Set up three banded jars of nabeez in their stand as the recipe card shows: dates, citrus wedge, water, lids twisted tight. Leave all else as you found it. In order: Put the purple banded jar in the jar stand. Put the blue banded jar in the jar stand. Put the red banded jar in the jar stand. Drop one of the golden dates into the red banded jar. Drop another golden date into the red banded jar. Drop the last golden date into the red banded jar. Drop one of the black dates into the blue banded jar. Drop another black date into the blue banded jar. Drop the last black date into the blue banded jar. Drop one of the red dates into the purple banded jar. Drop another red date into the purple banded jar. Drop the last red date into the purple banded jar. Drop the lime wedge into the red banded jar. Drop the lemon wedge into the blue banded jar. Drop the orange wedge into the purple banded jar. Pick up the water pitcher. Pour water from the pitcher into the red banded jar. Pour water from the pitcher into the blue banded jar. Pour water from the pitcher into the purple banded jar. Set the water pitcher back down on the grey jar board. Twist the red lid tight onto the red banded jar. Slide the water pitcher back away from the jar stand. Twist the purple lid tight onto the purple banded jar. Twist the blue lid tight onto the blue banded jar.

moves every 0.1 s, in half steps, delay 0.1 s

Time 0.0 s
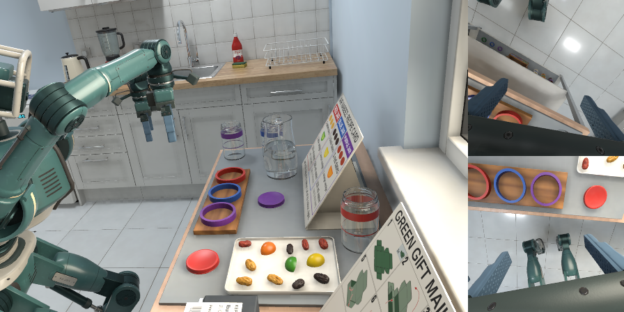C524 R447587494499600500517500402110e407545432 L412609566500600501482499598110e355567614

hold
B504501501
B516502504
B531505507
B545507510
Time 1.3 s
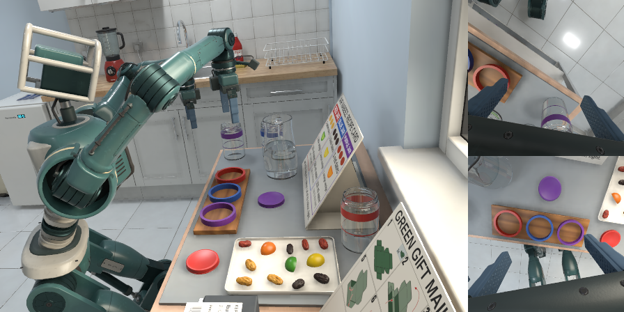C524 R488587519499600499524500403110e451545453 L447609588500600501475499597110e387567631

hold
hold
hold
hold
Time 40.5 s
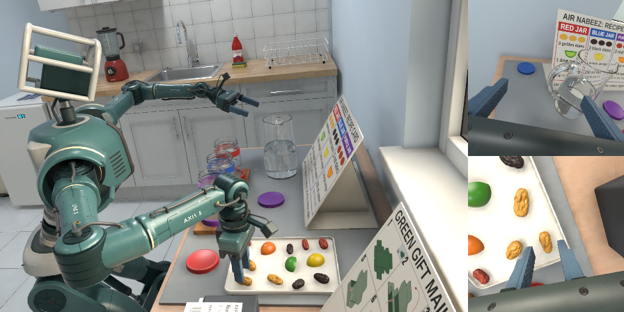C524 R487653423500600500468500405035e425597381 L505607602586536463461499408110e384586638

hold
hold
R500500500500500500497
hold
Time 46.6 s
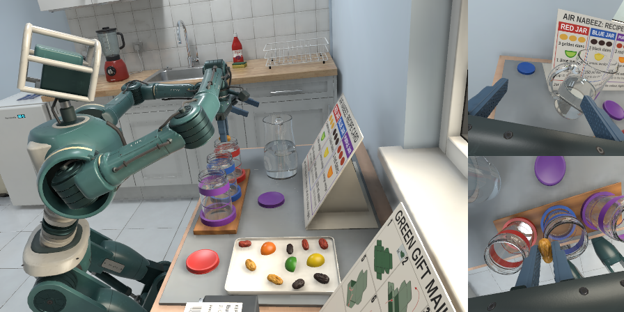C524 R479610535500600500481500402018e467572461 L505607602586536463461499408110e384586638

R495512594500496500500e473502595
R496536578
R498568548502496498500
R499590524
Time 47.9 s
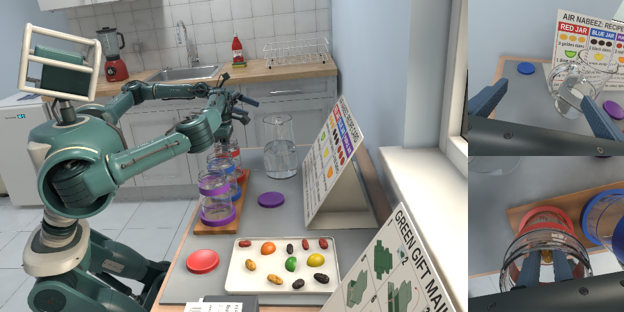C524 R478637556500600500486500401018e464584482 L505607602586536463461499408110e384586638

hold
R500500500500500500510
hold
hold
hold
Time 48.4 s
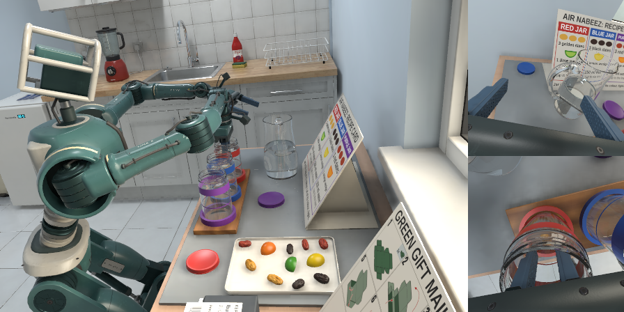C524 R478637556500600500486500401028e465584482 L505607602586536463461499408110e384586638

R500490500
R500472500500502500500
R500446500500504500500
R500420500500508500500
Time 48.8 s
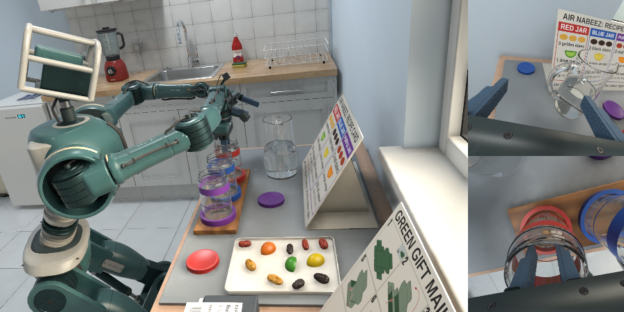C524 R478633555500600500485500401028e464583482 L505607602586536463461499408110e384586638

R502408494500510500509
R503416484500510500500e490454491
R508442462500510500500
R515472433500512500500
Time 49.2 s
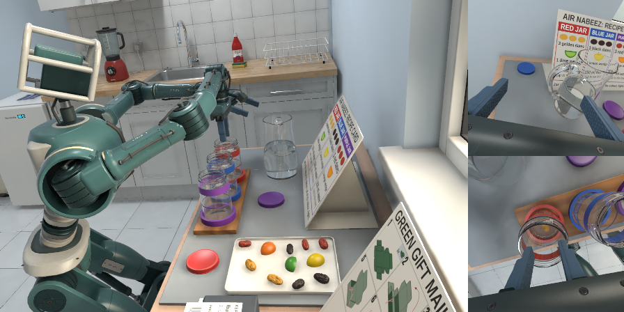C524 R478615553500600500479500402037e462574482 L505607602586536463461499408110e384586638

R520496411500512502500
R523508397500512502500
R523514391500510500500e519504389
R523514389500510500500
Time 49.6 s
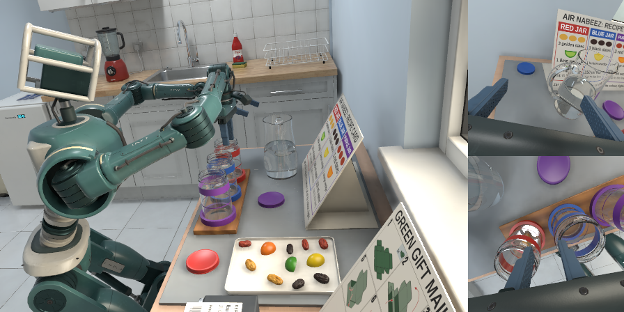C524 R482614534500600501470500405037e467573465 L505607602586536463461499408110e384586638

R523512391500512500500
R523512391498512502500
R523512391498512500500
R523512391500510500500
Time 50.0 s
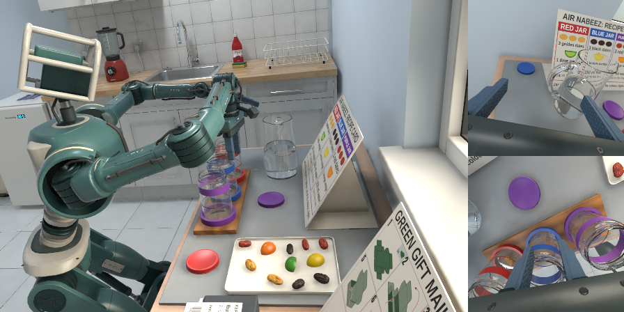C524 R487617511499600500463500407037e468575442 L505607602586536463461499408110e384586638

R523512391500510500500e475512405
R523514391498512502500
R523514391498512500500
R523520391498512500500
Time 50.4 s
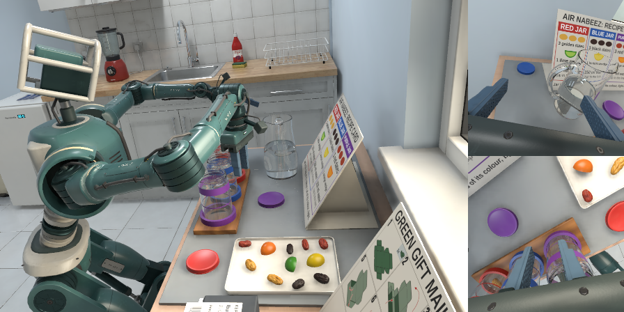C524 R491620488499600501455500411037e463579422 L505607602586536463461499408110e384587638

R523524393500512500500
R523532395500512500500
R523538397500512500500e459520440
R521544399498510500500
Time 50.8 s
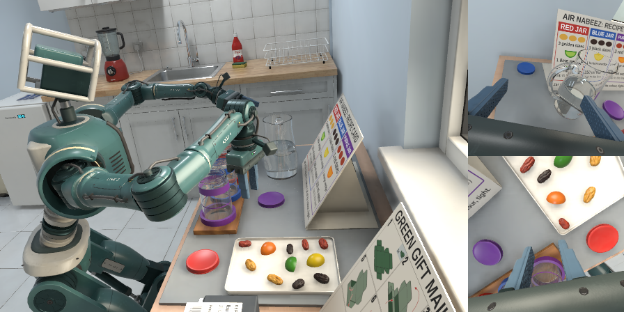C524 R496626465500600501447501415037e455584406 L505607602586536463461499408110e384587638

R521548401498510500500
R519552403500512500500
R521554403500512500500
R521554403500512500500
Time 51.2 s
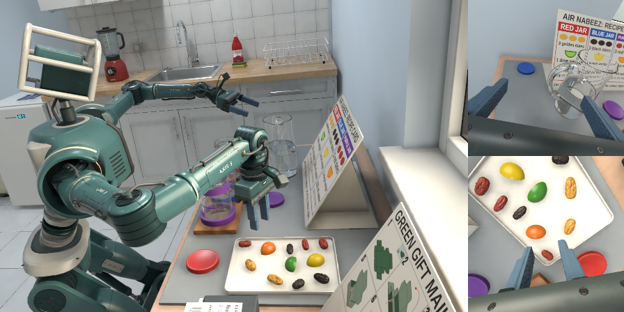C524 R500636444500600501441500420037e446590395 L505607602586536463461499408110e384586638

R518550411500510500500
R516544421500510500500
R513532441498508500500
R508520466
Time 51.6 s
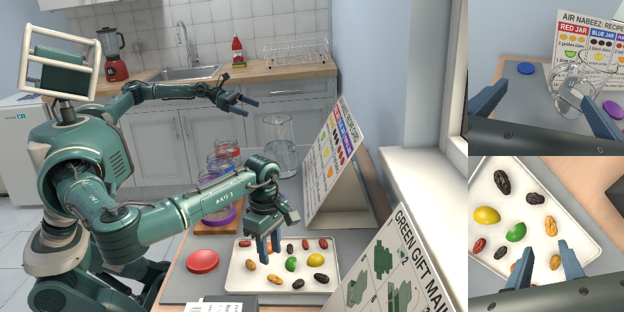C524 R504646426499600501435500424037e439594389 L505607602586536463461499408110e384586638

R503508486
hold
R500500498
R500500500
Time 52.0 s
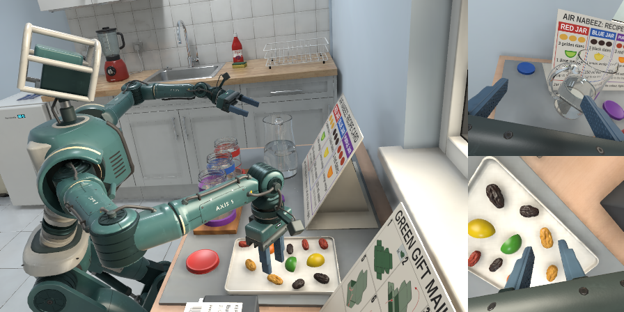C524 R504648423499600500434500425037e438595389 L505607602586536463461499408110e384586638

hold
R500506502
R500516500
R500530500
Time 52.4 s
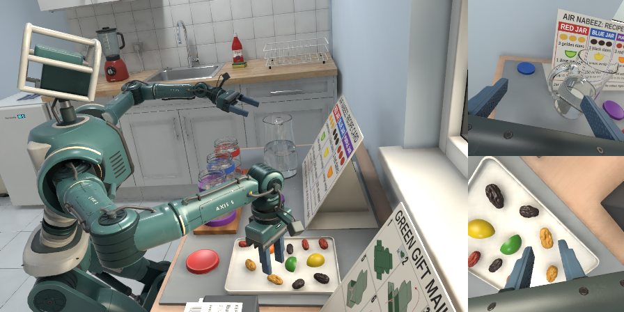C524 R504649423499600500434500425037e438595388 L505607602586536463461499408110e384586638

R500540500e498502500
R500540500e498502500
R500532500e496502498
R500520500
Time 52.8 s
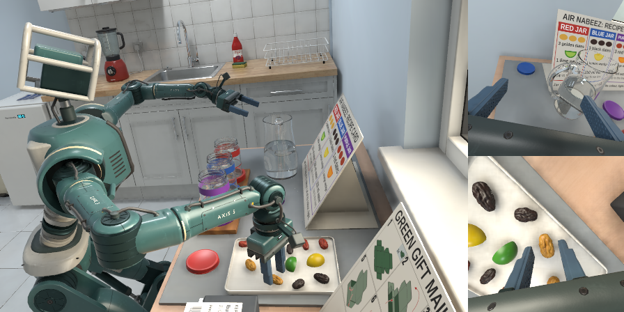C524 R504656423499600500434500425037e438596389 L505607602586536463461499408110e384586638

R500508500
hold
R500500500
R500500500500500498497
hold
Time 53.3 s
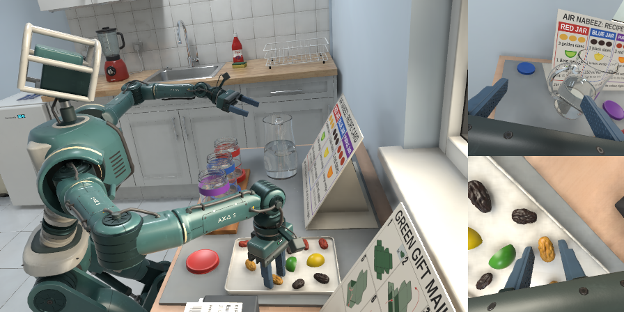C524 R504658423499600500434500425037e439596389 L505607602586536463461499408110e384586638

R500500500500500500497
hold
R500500500500500500497
hold
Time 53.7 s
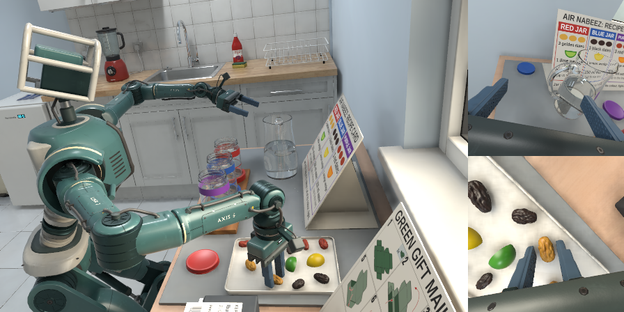C524 R504658423500600500434500425031e438596389 L505607602586536463461499408110e384586638

R500500500500500500497
hold
R500500500500500500497
hold
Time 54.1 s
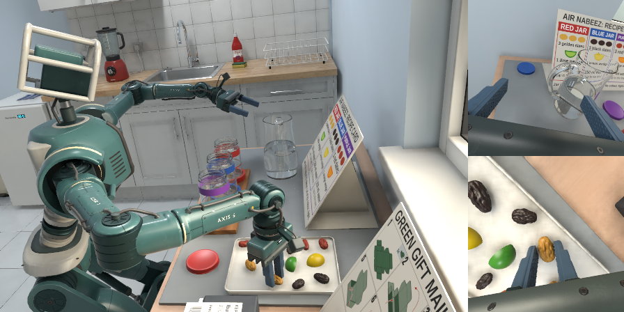C524 R504658423500600500434500425025e438596388 L505607602586536463461499408110e384586638

R500500500500500500497
hold
hold
R500500500500500500497
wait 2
R500480500
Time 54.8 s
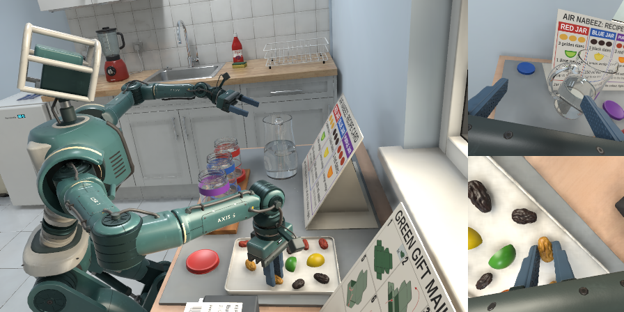C524 R504658423500600500434500425020e438596388 L505607602586536463461499408110e384586638

R500458502
R497436512500498500500
R493428528
R489436557500494500500
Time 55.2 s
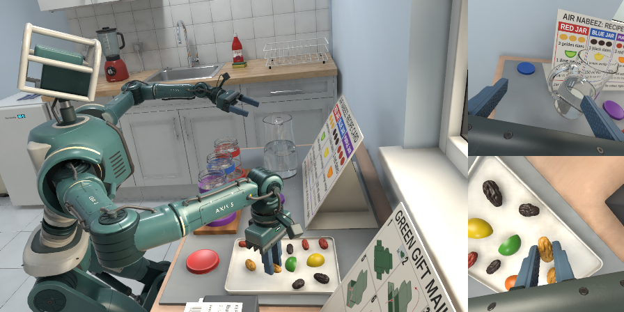C524 R504648425500600500435500424020e438595388 L505607602586536463461499408110e384586638

R482452583500490500500
R479462599500490500500
R479464605500490500500e540476536
R479466605500490502500
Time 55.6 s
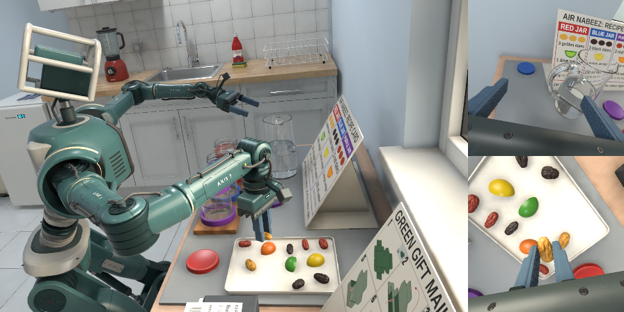C524 R501638442500600500439500420020e443592392 L505607602586536463461499408110e384586638

R477466605500488502500
R477466605502488500500
R479466605502490500500
R479466605500490500500
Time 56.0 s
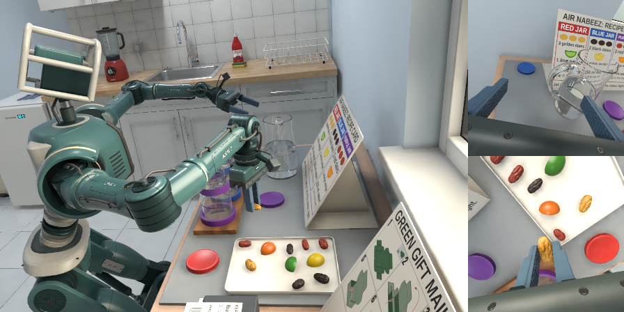C524 R496631464500600500446500416020e452587402 L505607602586536463461499408110e384586638

R477466605500490500500e542470572
R477466605502490500500e536468572
R479466605502490500500
R479466605500488500500
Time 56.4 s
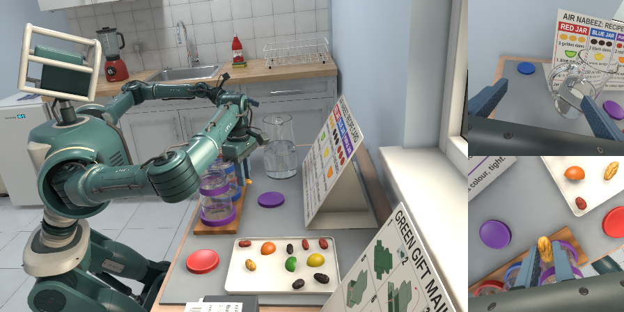C524 R492624487500600500452500412020e461582417 L505607602586536463461499408110e384586638

R479466605500488500500
R477466605500490500500
R477466605502490500500e513472593
R477466605502490500500e505470596
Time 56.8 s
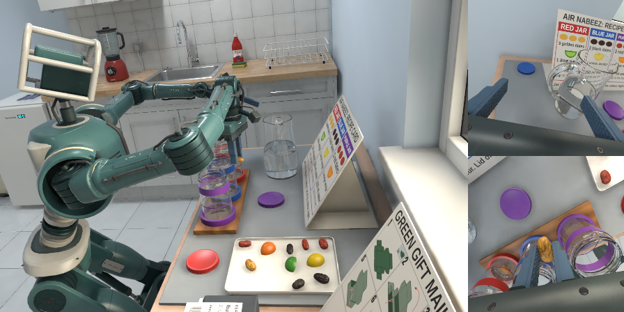C524 R487617509500600500460500409020e467577436 L505607602586536463461499408110e384586638

R479466605500488500500
R479466605500488500500
R479466605502490500500
R477472605502490500500
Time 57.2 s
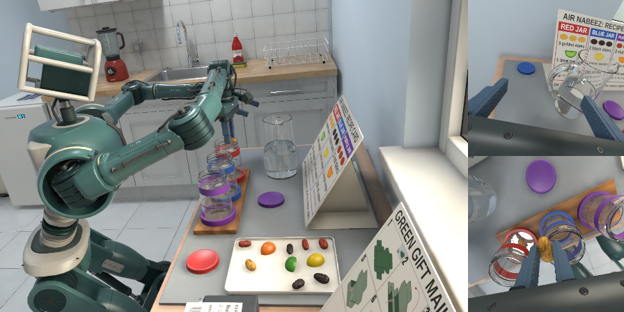C524 R483609531499600500467500406020e467571457 L505607602586536463461499408110e384586638

R477486603500488498500
R482516589500486498500e474504585
R487548569502486500500e485518559
R494582540502486500500
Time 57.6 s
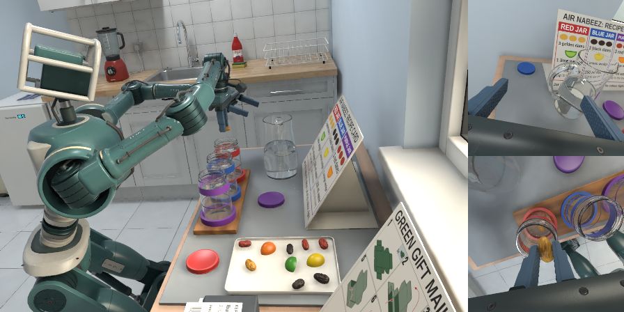C524 R479609551500600500476500403020e462570479 L505607602586536463461499408110e384586638

R497602520500488500500
R498602506500490500500
R500590502502492500500
R500564500502494500500
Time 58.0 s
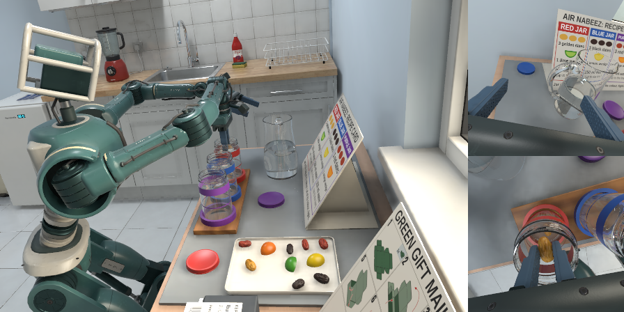C524 R478629555500600500484500401020e463579482 L505607602586536463461499408110e384586638

R500538498500496500500
R500516498e500498498
R500506500e498492498
Re500500500
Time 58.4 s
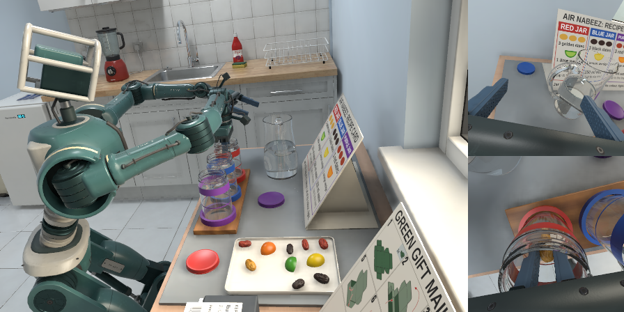C524 R478637555500600500486500401020e465584481 L505608602586536463461499408110e384586638

hold
hold
R500500500500500500510
hold
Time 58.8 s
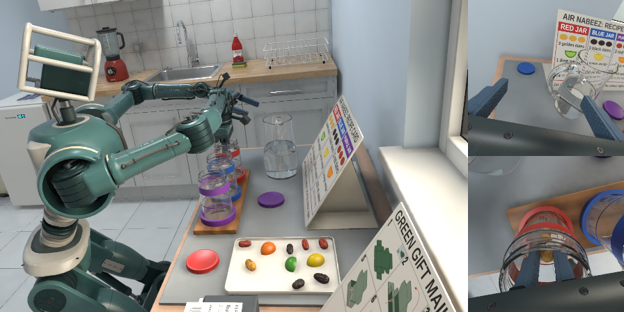C524 R478636555500600500486500401025e465584481 L505607602586536463461499408110e384586638

hold
hold
R500496500
R502482500500502500500
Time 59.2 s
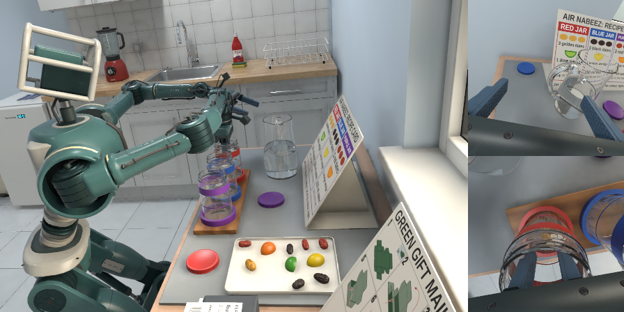C524 R478636555500600500486500401030e465584481 L505607602586536463461499408110e384586638

R500462500500506500500
R500432500500512498500
R500410498500516500510
R501410488500520500500e488452497
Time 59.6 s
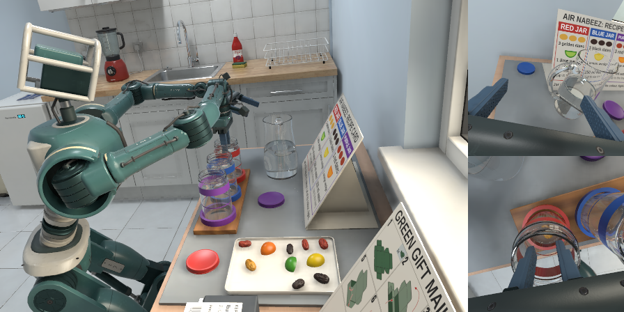C524 R478626555500600500480500402031e464580482 L505607602586536463461499408110e384586638

R501426474500520500500e493454480
R505454446500518500500
R510480419500518500500
R513496401500520500500
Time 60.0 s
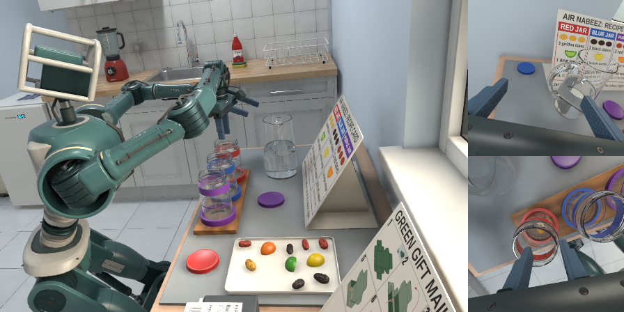C524 R479613547500600500467500406040e463572477 L505607602586536463461499408110e384587638

R513502393500520500500
R513506389500520502500e513502389
R512506387500520502500
R512504387498520500500
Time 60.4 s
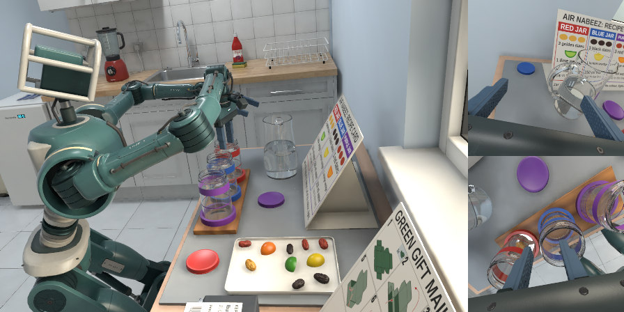C524 R481613525500600501453501411040e467572455 L505607602586536463461499408110e384587638

R513504389498520500500
R513506389498520502500
R513506389500520502500
R513510389500520500500e469514403
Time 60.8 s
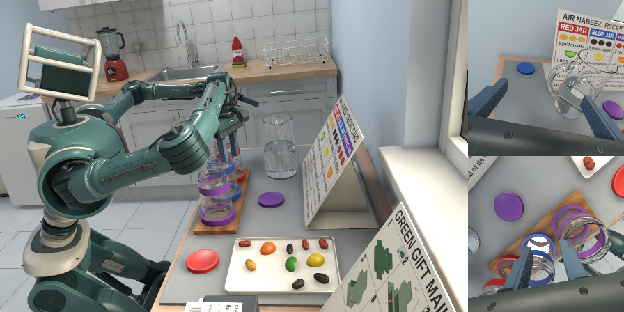C524 R483614501500600501441500419040e466574433 L505607602586536463461499408110e384587638

R513518391498522500500e463514408
R513528393498522500500
R513536395500520500500
R513546399500520500500
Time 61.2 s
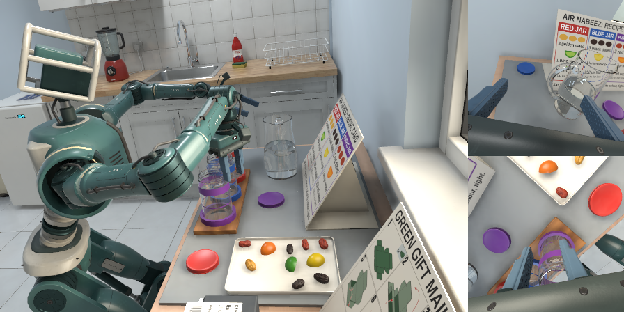C524 R486619478500600501429501429040e458578413 L505607602586536463461499408110e384586638

R511556405498520500500
R510564409498520502500
R510566411500520500500
R512568411500520500500
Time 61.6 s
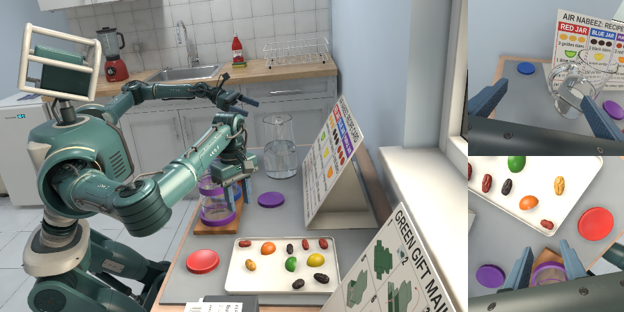C524 R488631458500600501420500441040e448586398 L505607602586536463461499408110e384586638

R510566413500520500500
R508560422500518500500
R507550436498516500500
R506534458498510500500
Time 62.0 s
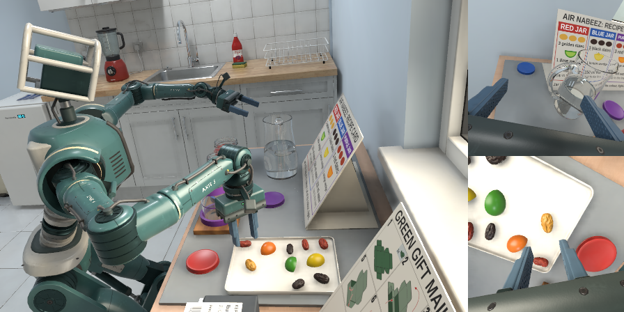C524 R490644441500600501412500452040e438593388 L505607602586536463461499408110e384586638

R503518478500506500500
R502506492
hold
hold
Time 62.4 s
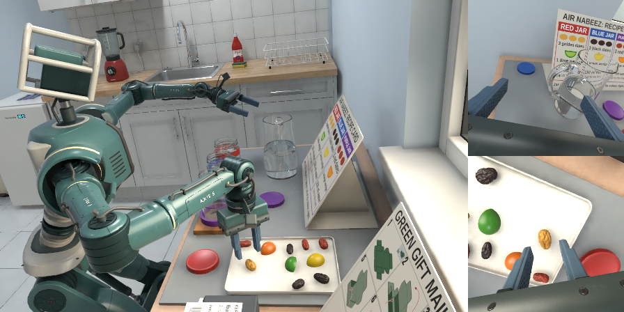C524 R490648437500600501410500456040e435595386 L505607602586536463461499408110e384586638

R502510502500502500497
R502524502498506500500
R502536500498506500500e504502504
R502542502500504500500e502500502
R502536500
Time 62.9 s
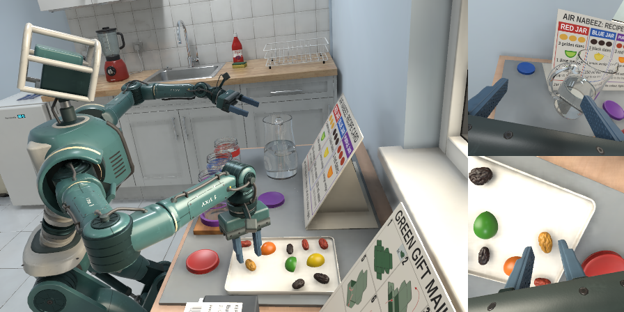C524 R491652437500600500409499458037e435595387 L505607602586536463461499408110e384586638

R500528500
R498514500
hold
R500500500
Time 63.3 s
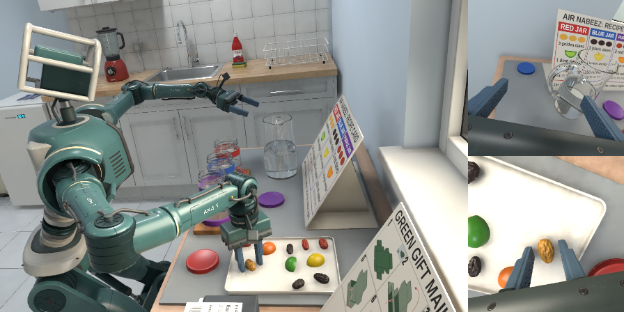C524 R491658437500600500409500459037e436596387 L505607602586536463461499408110e384586638

R502500500500500500497
hold
R500500500500500500497
hold
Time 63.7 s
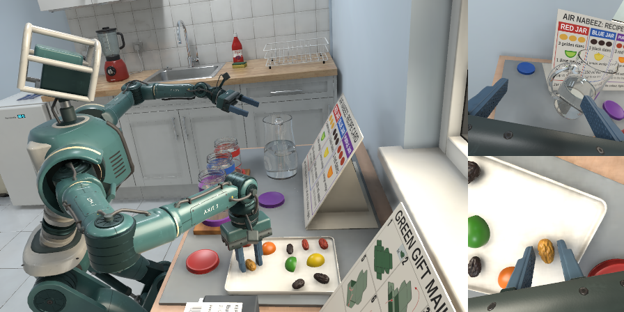C524 R491658437500600500409500459034e436596387 L505607602586536463461499408110e384586638

R500500500500500500497
hold
R500500500500500500497
hold
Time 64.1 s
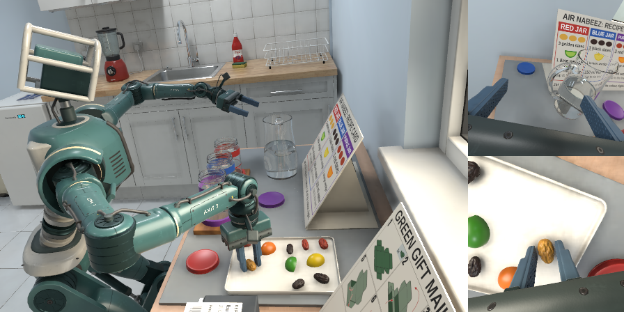C524 R491658437500600500409500459028e436596387 L505607602586536463461499408110e384586638

R500500500500500500497
hold
R500500500500500500497
hold
hold
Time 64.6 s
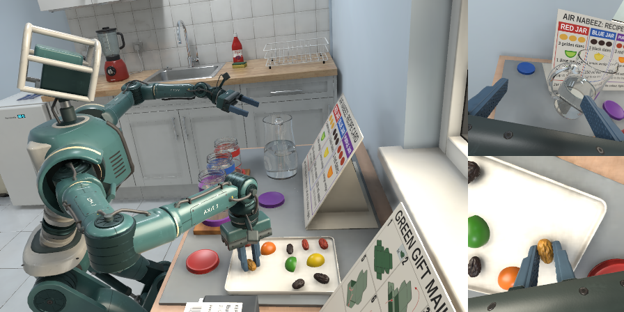C524 R491658437500600500409500459020e436596387 L505607602586536463461499408110e384586638

R500500500500500500497
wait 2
R500482500
R500460500
R500428502
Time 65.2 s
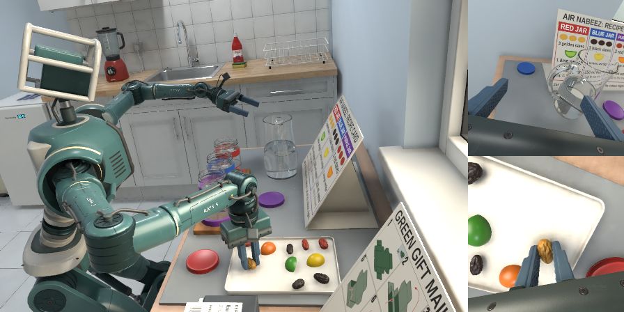C524 R491656437500600500409500459020e436595387 L505607602586536463461499408110e384586638

R498406506
R497394518
R496396536500498500500
R493412562500490500500e538466530
